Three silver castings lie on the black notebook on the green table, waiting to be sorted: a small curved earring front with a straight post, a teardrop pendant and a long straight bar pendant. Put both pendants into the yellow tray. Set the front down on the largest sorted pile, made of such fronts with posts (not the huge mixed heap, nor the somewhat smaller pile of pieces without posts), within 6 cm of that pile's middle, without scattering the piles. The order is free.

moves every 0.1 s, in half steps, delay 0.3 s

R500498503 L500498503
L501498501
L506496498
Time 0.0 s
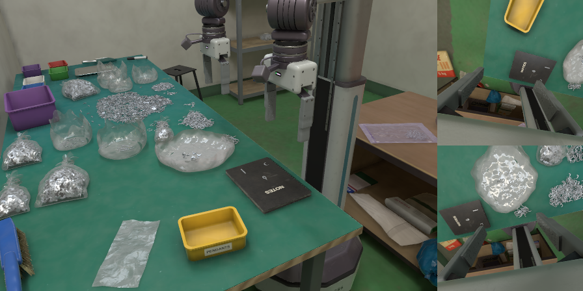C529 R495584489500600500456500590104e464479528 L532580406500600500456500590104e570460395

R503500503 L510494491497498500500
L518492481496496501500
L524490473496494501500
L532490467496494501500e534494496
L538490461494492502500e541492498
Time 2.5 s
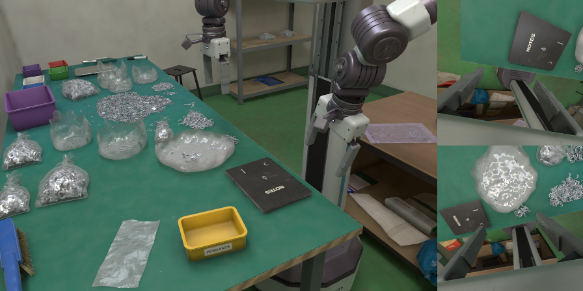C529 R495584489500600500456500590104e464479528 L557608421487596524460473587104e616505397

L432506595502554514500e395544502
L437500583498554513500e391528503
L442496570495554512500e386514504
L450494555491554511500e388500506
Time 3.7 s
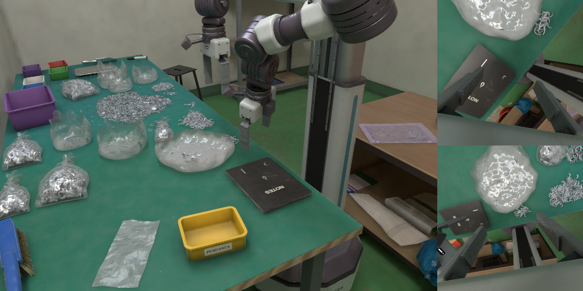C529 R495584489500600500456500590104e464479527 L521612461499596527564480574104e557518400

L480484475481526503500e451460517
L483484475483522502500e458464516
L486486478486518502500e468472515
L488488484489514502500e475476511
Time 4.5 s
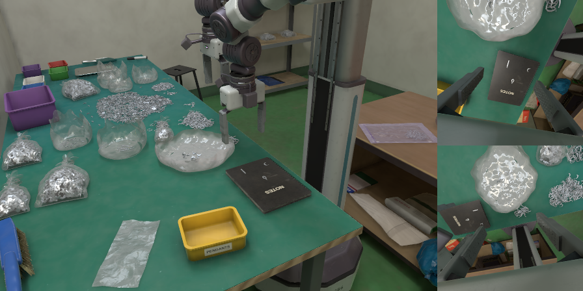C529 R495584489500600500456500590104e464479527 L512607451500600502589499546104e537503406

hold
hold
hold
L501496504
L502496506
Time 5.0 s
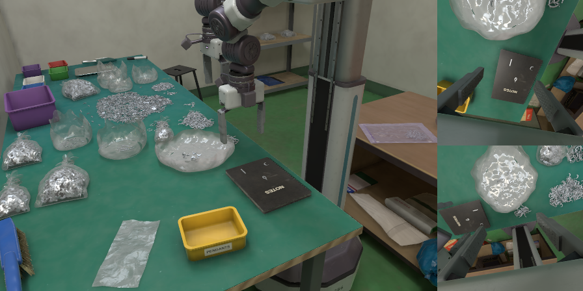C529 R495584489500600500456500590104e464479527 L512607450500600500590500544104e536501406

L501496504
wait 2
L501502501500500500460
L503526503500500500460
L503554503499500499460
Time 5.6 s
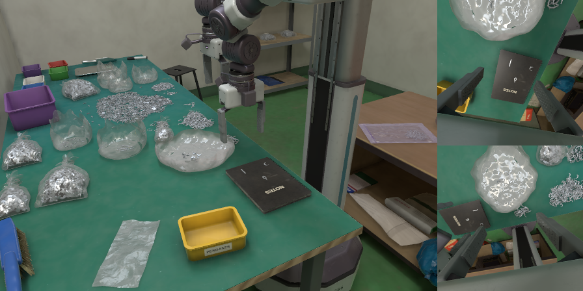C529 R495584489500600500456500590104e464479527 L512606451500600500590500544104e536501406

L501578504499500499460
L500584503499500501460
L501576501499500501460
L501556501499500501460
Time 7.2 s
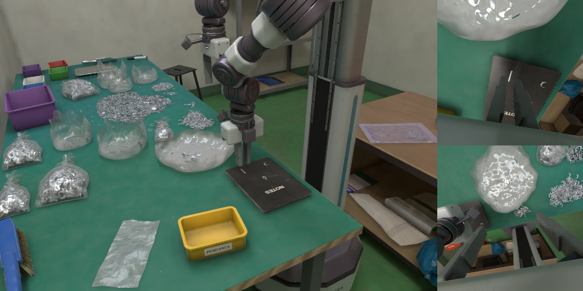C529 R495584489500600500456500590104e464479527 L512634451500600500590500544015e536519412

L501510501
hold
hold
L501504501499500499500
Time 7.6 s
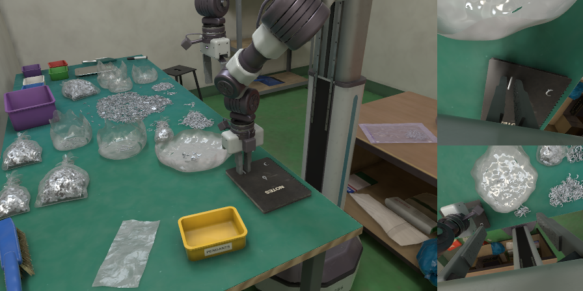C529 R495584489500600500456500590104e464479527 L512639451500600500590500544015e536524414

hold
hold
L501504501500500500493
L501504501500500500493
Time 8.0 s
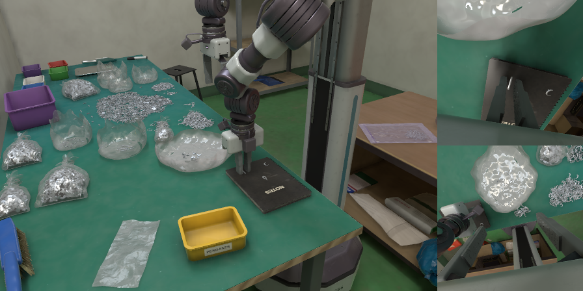C529 R495584489500600500456500590104e464479527 L512639451500600500590500544015e536524414

L501504501500500500493
L503502503500500500490
hold
hold
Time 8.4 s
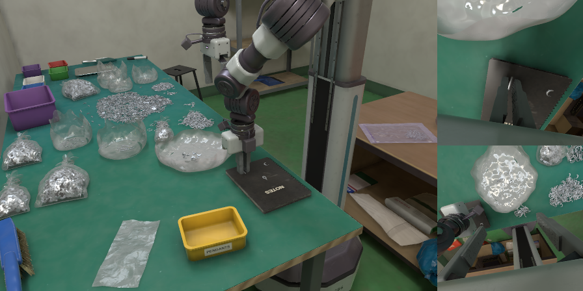C529 R495584489500600500456500590104e464479527 L512640451500600500590500544006e536524415

L501498501
hold
L500490503
L500478503
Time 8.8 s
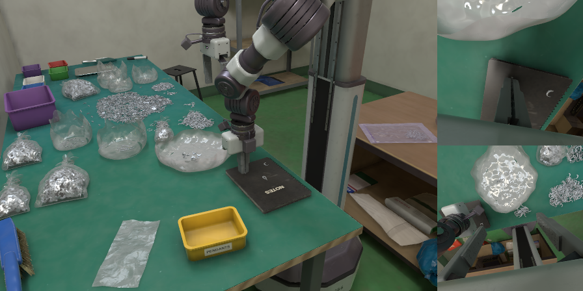C529 R495584489500600500456500590104e464479527 L512640451500600500590500544002e536524415

L500464503
L501458501
L501466501
L501482501
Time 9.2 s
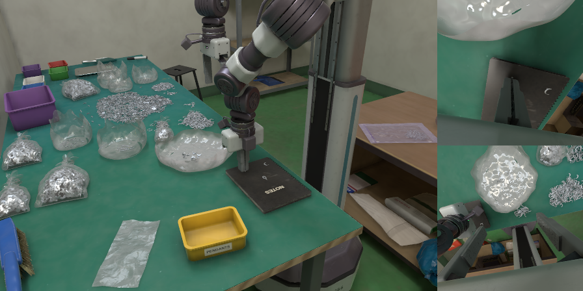C529 R495584489500600500456500590104e464479527 L512637451500600500590500544002e536523414

L501494501
hold
hold
L490486477499500501500
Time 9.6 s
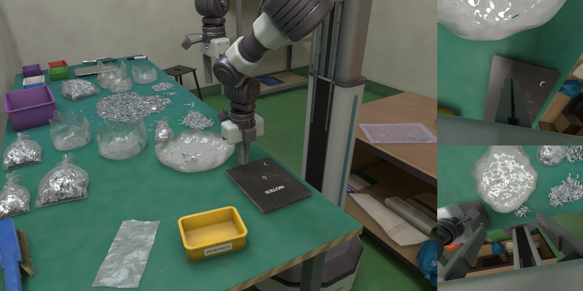C529 R495584489500600500456500590104e464479527 L512632451500600500590500544002e537520412

L478472448496500504500e505468482
L467464420496500504500e512456474
L463468407494500505500e514458474
L459474400494500505500
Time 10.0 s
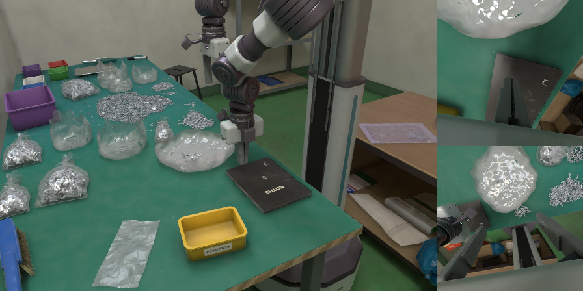C529 R495584489500600500456500590104e464479527 L511630448499600499590501544002e537519411

L459482400494500505500
L459490400494500505500
L458494398495500507500
L457496400495500507500
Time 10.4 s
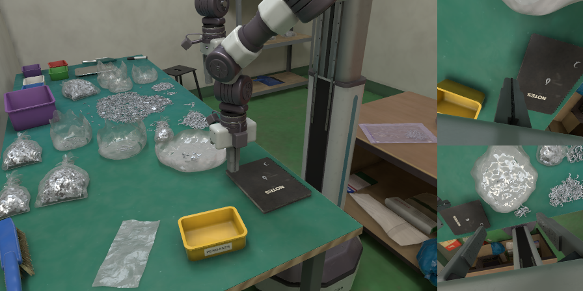C529 R495584489500600500456500590104e464479527 L503625428496600496590505544002e540510406

L458498398493500507500
L458504398493500507500
L462514406494500505500
L470542430496500504500
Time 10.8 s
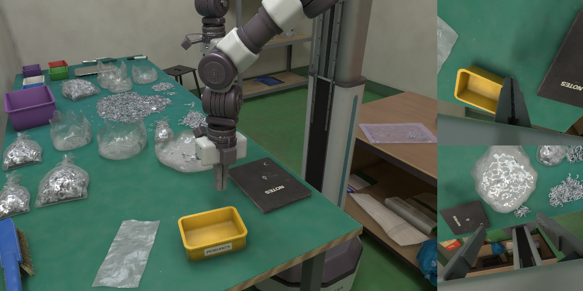C529 R495584489500600500456500590104e464479527 L494624407492599493590510543002e542508404

L482568455497500503500
L493570480497500503500
L499554496
L502530506
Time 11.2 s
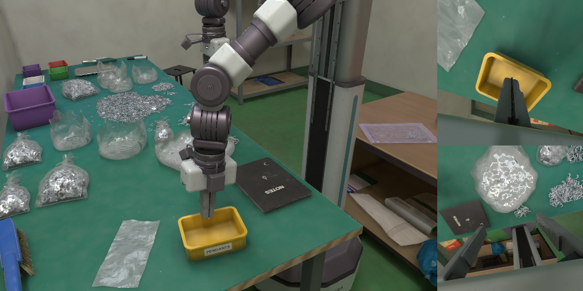C529 R495584489500600500456500590104e464479527 L487630389490599490589514543002e539513407

L504514507500500500510
L503502503500500500507
hold
hold
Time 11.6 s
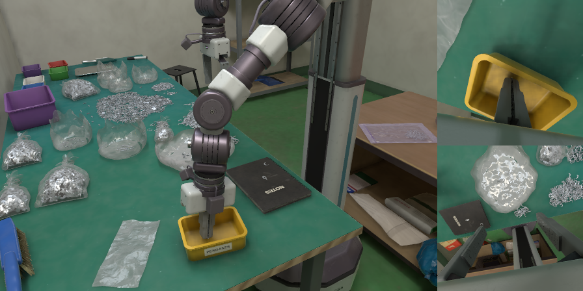C529 R495584489500600500456500590104e464479527 L486640387489599489589515543002e535525416

L502496506
hold
hold
hold
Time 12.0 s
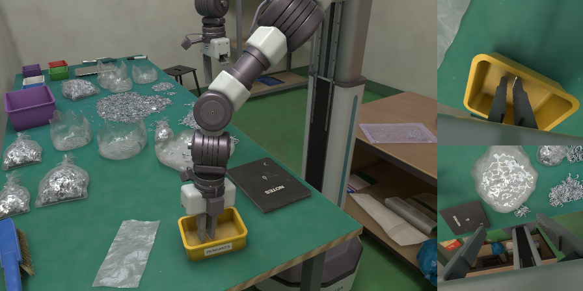C529 R495584489500600500456500590104e464479527 L486641387489599489589515543013e535526416

hold
hold
L505496503
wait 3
L503466503
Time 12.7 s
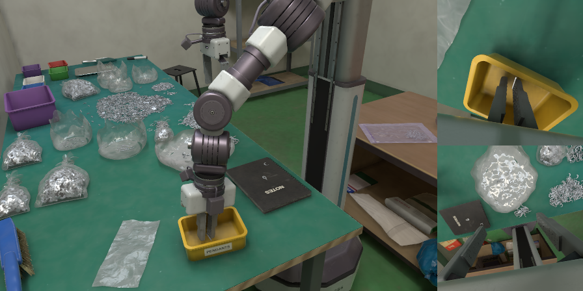C529 R495584489500600500456500590104e464479527 L486641388489599489589515543013e535525416

L504436507500500500508
L516414521
L533422543503500497500
L549444564504500496500
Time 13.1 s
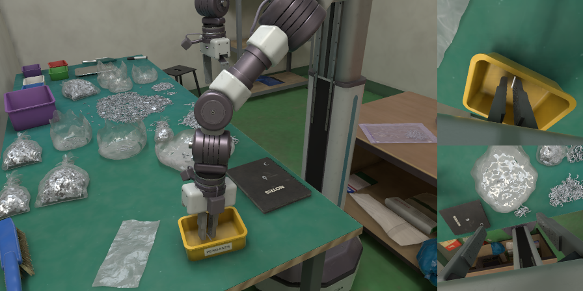C529 R495584489500600500456500590104e464479527 L487639388489599489589515543013e536523414

L560474580505500493500
L565494589505500493500
L567500591505500493500e520498490
L568502592506500495500e517502493
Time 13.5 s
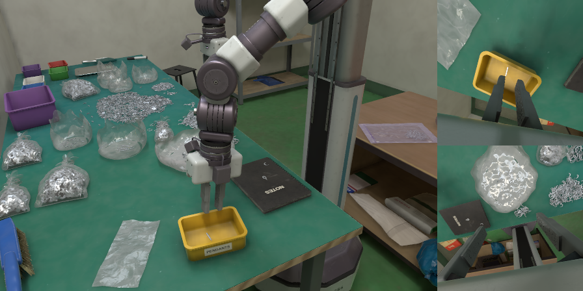C529 R496584489500600500456500590104e464479527 L492624395489599490589514543021e544510403

L567504591506500495500e513508497
L568506589507500493500e510514499
L567508588506500495500
L566512586505500493500
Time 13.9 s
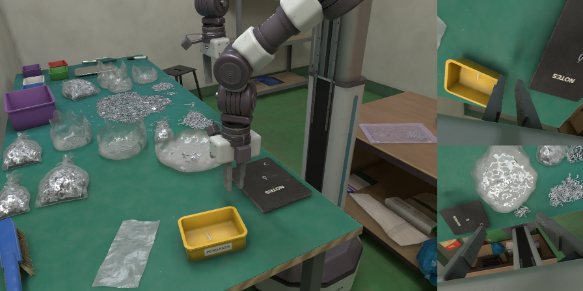C529 R495584489500600500456500590104e464479528 L505624412493600493590509543021e550509400

L561514585505500493500
L549514571504500496500
L541512555503500497500
L524506530
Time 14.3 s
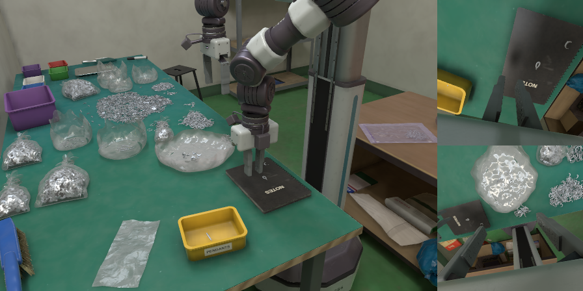C529 R495584489500600500456500590104e464479527 L518626430497600497590504544021e553512400

L509502513501500499500
hold
hold
hold
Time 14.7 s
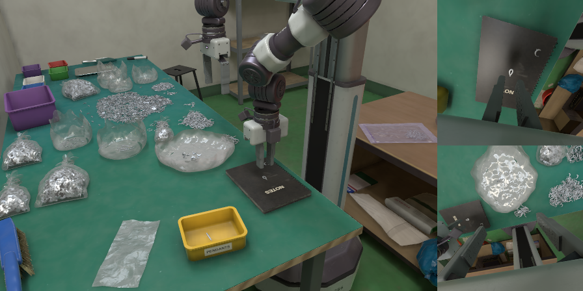C529 R495584489500600500456500590104e464479527 L527628441499600499590501544021e552517402

hold
hold
L499498501
hold
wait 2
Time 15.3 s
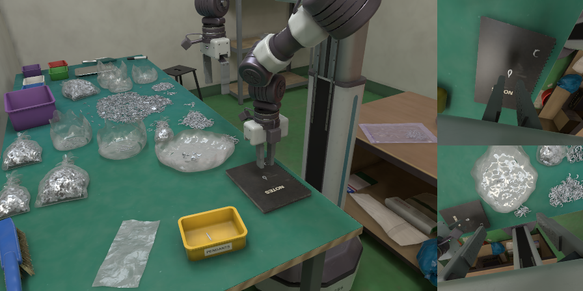C529 R495584489500600500456500590104e464479527 L527628441500600500590500544021e552517402

L501520501
L501538501e491520514
L503548500
L500542500500500500500
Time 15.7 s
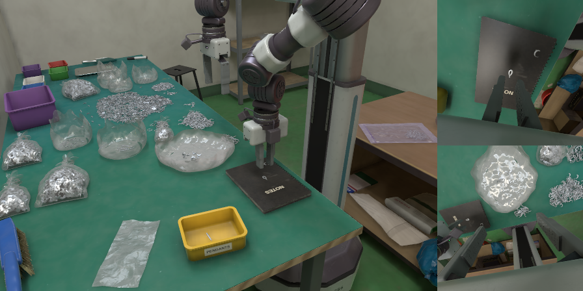C529 R495584489500600500456500590104e464479527 L526628441500600500590500544021e552517402

L501530501
L500516503
L501508501
L501506501
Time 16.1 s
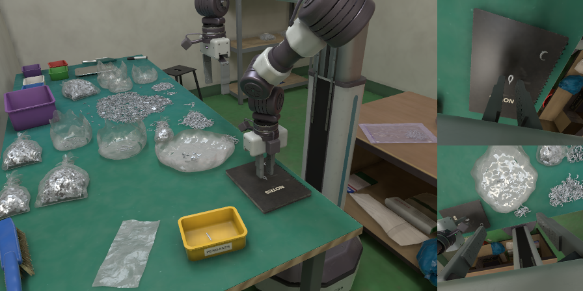C529 R495584489500600500456500590104e464479527 L526637441500600500590500544021e551522404

hold
L501506501500500500490
L501506501500500500490
L501506501499500499490
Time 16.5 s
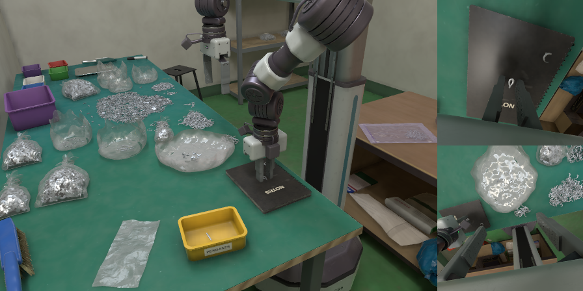C529 R496584489500600500456500590104e464479527 L526639441500600500590500544021e551523405

L503504503499500499486
L503502503
hold
hold
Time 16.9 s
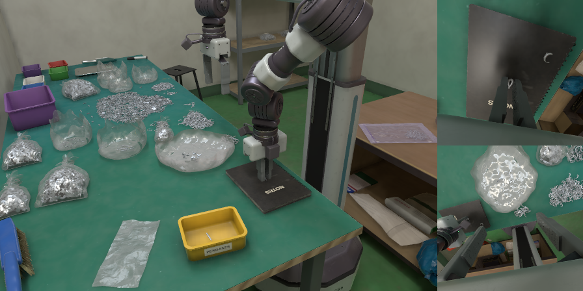C529 R495584489500600500456500590104e464479527 L526640441500600500590500544010e551524405

hold
L503500503500500500500
L503488503
L503472503
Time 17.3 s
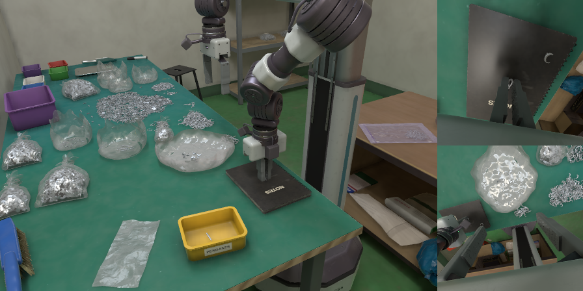C529 R495584489500600500456500590104e464479527 L526640441500600500590500544009e551524405

L501460501
L501460501
L501472501
hold
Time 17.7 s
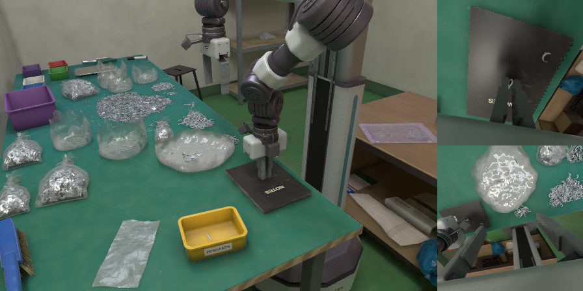C529 R495584489500600500456500590104e464479527 L526637441500600500590500544009e551522404

hold
hold
L484484476
L466468450500498500500
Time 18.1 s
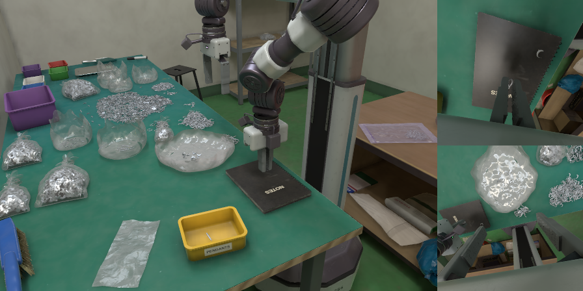C529 R495584489500600500456500590104e464479527 L526632441500600500590500544009e552519403

L452462425e497454484
L447466413500496500500
L441474406
L439482404499496501500
